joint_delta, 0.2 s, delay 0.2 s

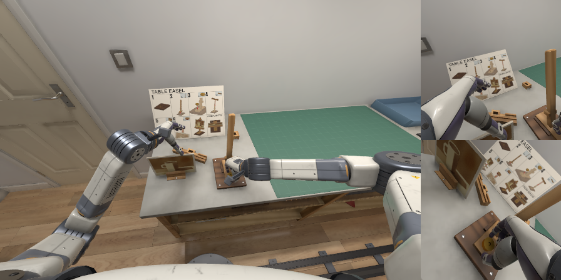R joints 71 45 -103 120 -151 56 -112, 465 -88 44, 0 0 -100, 89 46 0, 24, tips 15 19 124, 15 73 125, 6 43 74, -10 40 66, -22 39 59. L joints 21 31 -19 133 27 -77 54, 519 126 225, 27 -47 -84, -96 -10 -25, 96, tips 15 12 123, 21 -106 124, 4 -106 125, -13 -107 122, -28 -104 102. Torso joints 720. Base. Camera 130 2 630, 69 1 -72, 2 -100 0

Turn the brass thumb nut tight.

R488509500529478522519500t500500500i500500500m500500500r500500500l501500499 L500500500498501502499500 B500500500
